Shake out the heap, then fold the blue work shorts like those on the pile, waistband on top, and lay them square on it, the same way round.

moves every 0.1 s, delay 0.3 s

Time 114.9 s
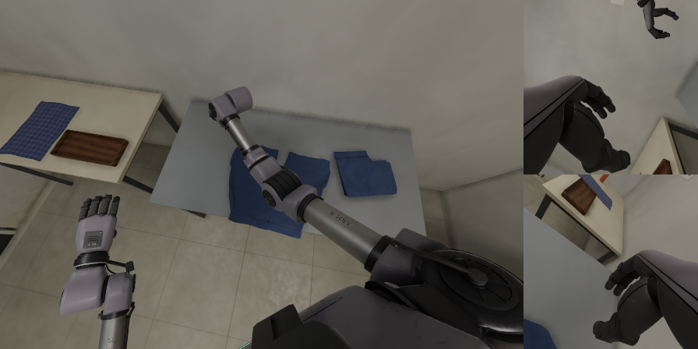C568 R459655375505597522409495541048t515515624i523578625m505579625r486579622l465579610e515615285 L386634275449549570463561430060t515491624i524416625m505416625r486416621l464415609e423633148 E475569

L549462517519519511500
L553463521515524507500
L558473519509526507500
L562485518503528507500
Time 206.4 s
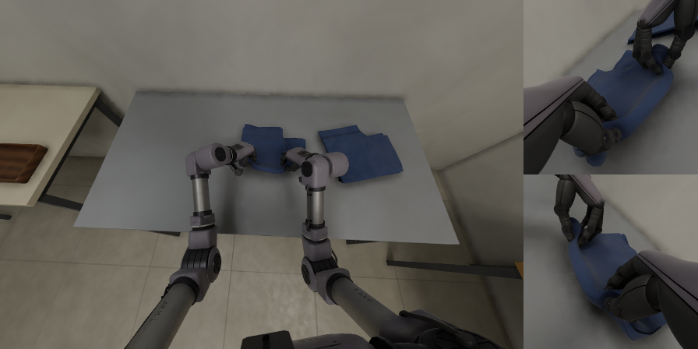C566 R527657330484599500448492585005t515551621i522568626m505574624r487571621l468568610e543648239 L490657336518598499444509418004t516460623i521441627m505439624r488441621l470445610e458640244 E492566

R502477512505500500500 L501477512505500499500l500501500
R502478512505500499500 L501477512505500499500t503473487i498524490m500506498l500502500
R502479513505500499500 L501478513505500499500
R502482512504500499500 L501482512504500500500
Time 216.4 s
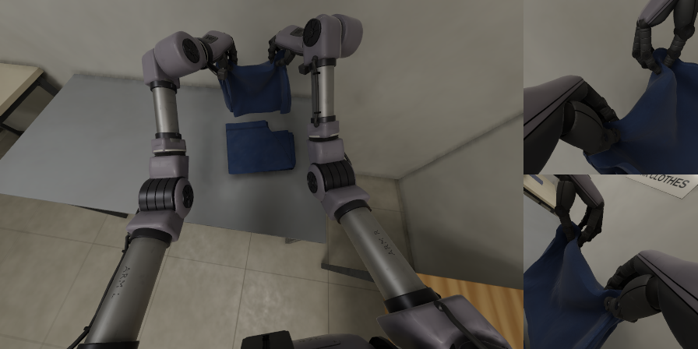C566 R514593391481591535431462561005t515551621i522568626m505574624r487570621l468568610e542599292 L476592389514590542462544419004t515459623i521442627m505440625r488441621l471447610e447597280 E492566

hold
hold
hold
hold
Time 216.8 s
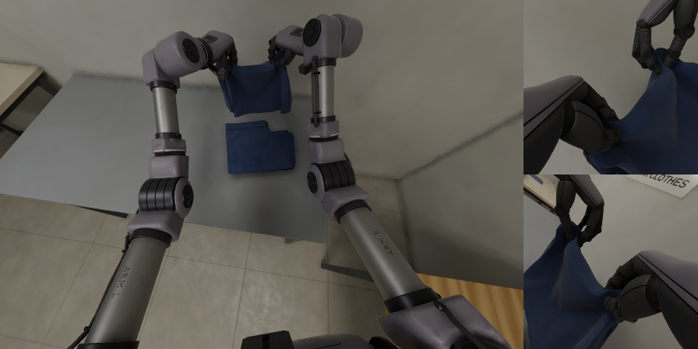C566 R514593391481591535431462561005t515551621i522568626m505574624r487570621l468568610e542599292 L476592389514590542462544419004t515459623i521442627m505440625r488441621l471447610e447597280 E492566

hold
hold
hold
hold
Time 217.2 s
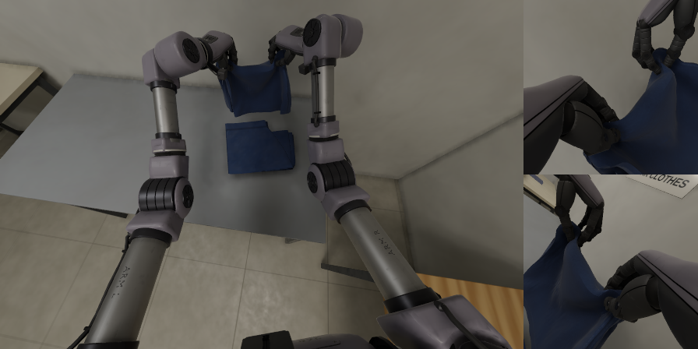C566 R514593391481591535431462561005t515551621i522568626m505574624r487570621l468568610e542599292 L476592389514590542462544419004t515459623i521442627m505440625r488441621l471447610e447597280 E492566

hold
hold
hold
hold
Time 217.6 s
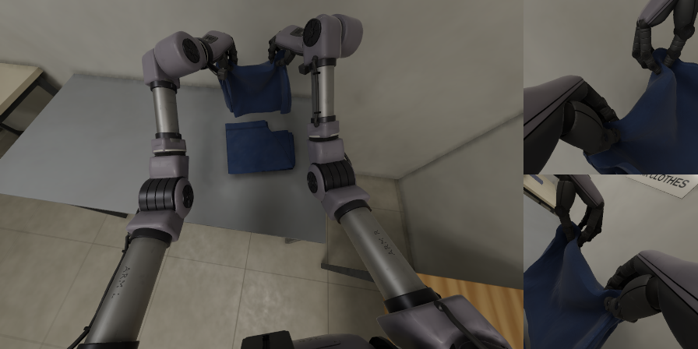C566 R514593391481591535431462561005t515551621i522568626m505574624r487570621l468568610e542599292 L476593389514590542462544419004t515459623i521442627m505440625r488441621l471447610e447597280 E492566

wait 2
R500504503 L500504503
R501508506 L499508506
R501512508 L499512508
R501515508500501500500 L499515509
R501519507 L499519508499500500500
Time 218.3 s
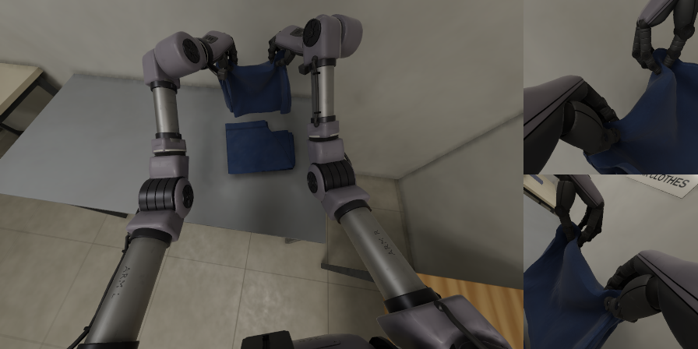C566 R514594392481592535431462561005t515551621i522568626m505574624r487570621l468568610e543599292 L476594390514590542462544418004t515459623i521442627m505440625r488441621l471447610e447596280 E492566

R501520505499501500500 L499520506499501500500
R501519503 L499520503499501500500
R501517499499500500500 L500518499
R502516491499499500500 L500516492499500500500
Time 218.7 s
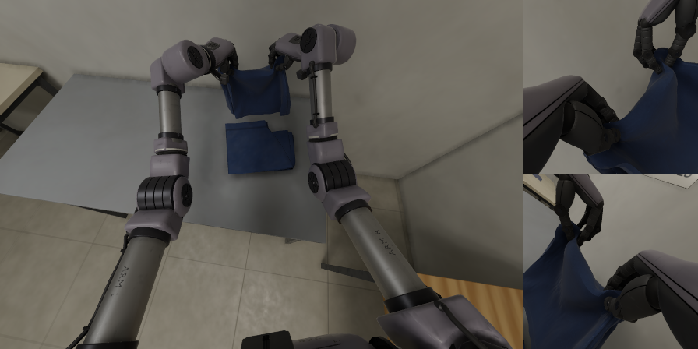C566 R515601395481592535432462562005t515551621i522568626m505574624r487570621l468568610e543600292 L476601393514590541462543418004t515459623i521442627m505440625r488441621l471447610e446595280 E492566

R503515484498499499500 L500515485498501500500
R503514480498499499500 L500513480498501500500
R503513479498499500500l500499500 L500513478498501500500
R503512479498499500500 L500512478498501500500
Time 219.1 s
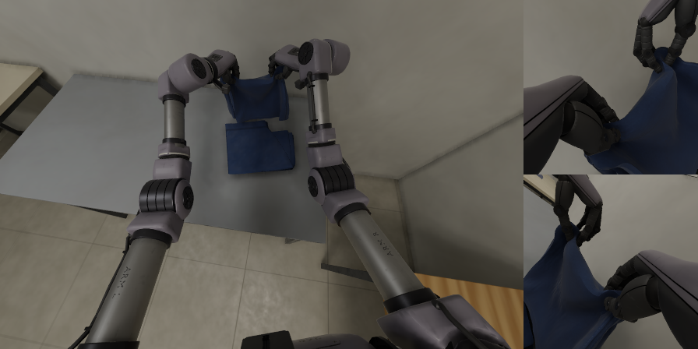C566 R515609393481592533431463563005t515551621i522568626m505574624r487570621l468568610e544606289 L476609391515591539461542418004t515459623i521442627m505440625r488441621l471447610e446602278 E492566

R503511480 L500511479498501500500
R502510480498499500500i498480494 L500510480498501501500
R502510480 L501510480498501501500
R502510479498499499500 L501510479498501500500
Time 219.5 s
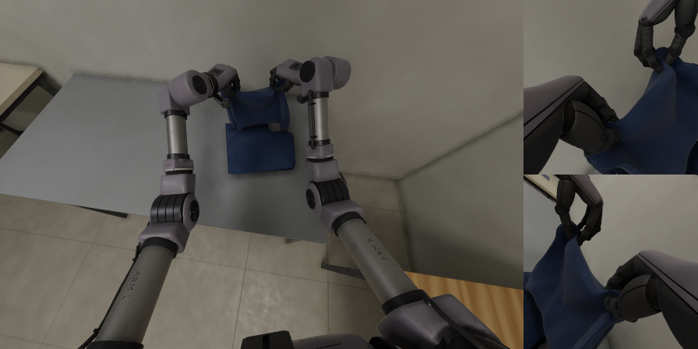C566 R516615383481593531431465563005t515551621i522568626m505574624r487570621l468567610e544616283 L476614382516592537460540417004t515459623i521441627m505440625r488441621l471447610e447613272 E492566

R502511479498499499500 L501511479498501500500
R502511480498499500500 L501511479498501500500
R503512481498499500500 L501511480498501500500
R502510483498499499500 L501511483498501500500
